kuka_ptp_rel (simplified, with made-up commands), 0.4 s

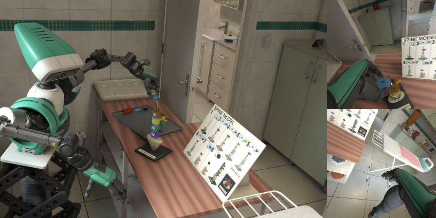R joints 54 133 -49 126 115 -39 2, 370 -456 228, 0 0 -100, 100 0 0, 96, tips 15 -12 123, 21 106 124, 4 106 125, -13 107 122, -28 104 102. L joints 124 59 -89 119 70 -97 111, 520 212 325, 27 -24 -93, -65 -76 0, 16, tips 15 -25 124, 15 -67 125, 7 -43 67, -10 -41 60, -22 -40 55. Torso joints 210. Base. Camera 495 -1348 958, 5 91 -41, 100 -2 7

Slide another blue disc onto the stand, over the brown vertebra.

L: PTP_REL {A1 -0.36, A2 -1.67, A3 -0.02, A4 -1.33, A5 -0.47, A6 0.03, A7 0.95}
L: GRIP(0.5)
